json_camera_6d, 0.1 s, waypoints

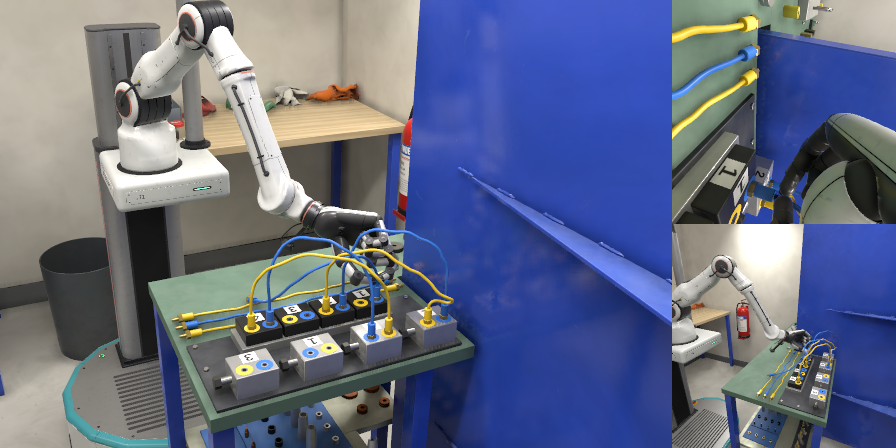R 92 124 1415, 38 75 -54, 90 -16 40, 0, tips 25 54 153, 26 77 154, 9 62 97, -14 59 85, -31 58 77. Base. Camera 787, 2 -91 -41
{"arm": {"position": [0.092, 0.124, 1.415], "rotation": [-0.212, 0.637, 0.741, 0.902, -0.164, 0.399], "gripper": 0.000, "thumb": [0.025, 0.054, 0.153], "index": [0.026, 0.077, 0.154], "middle": [0.009, 0.062, 0.097], "ring": [-0.014, 0.059, 0.085], "little": [-0.031, 0.058, 0.077]}, "base": [0.000, 0.000, 0.000]}

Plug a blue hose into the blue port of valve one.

{"arm": {"position": [0.092, 0.122, 1.419], "rotation": [-0.207, 0.628, 0.750, 0.902, -0.175, 0.395], "gripper": 0.015, "thumb": [0.024, 0.040, 0.155], "index": [0.024, 0.092, 0.157], "middle": [0.008, 0.062, 0.103], "ring": [-0.014, 0.058, 0.089], "little": [-0.030, 0.056, 0.081]}, "base": [0.000, 0.000, 0.000]}
